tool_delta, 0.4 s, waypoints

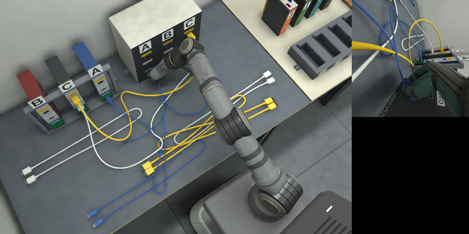R -88 1080 614, -32 87 37, -80 -3 -60, 2, tips 14 30 104, 14 51 106, 6 38 53. Base. Camera 1127, 0 92 38, 100 0 0

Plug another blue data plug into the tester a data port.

R497498503501499500498t502531482i506464478m500500500 B500500500
